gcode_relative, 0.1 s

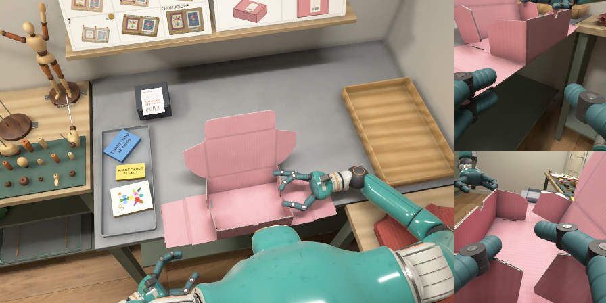R 366 -109 865, 0 100 -6, 98 1 20, 57, tips 0 -34 144, 12 12 147, -12 69 149. L 217 224 820, 50 -86 -14, -86 -50 1, 59, tips 0 39 145, 12 -37 147, -12 -37 147. Base. Camera -94 170 1944, 51 -11 -85, -20 -98 1

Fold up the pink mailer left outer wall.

T1 G91 G1 X0.0 Y0.0 Z0.0 A0.0 B0.0 C0.0 S87.0
T1 M100 (thumb) 0.0 -2.8 0.0
T1 M100 (index) 0.0 8.4 0.0
T1 M100 (middle) 0.0 3.7 -2.8
T2 G91 G1 X0.0 Y0.0 Z0.0 A0.0 B0.0 C0.0 S59.5
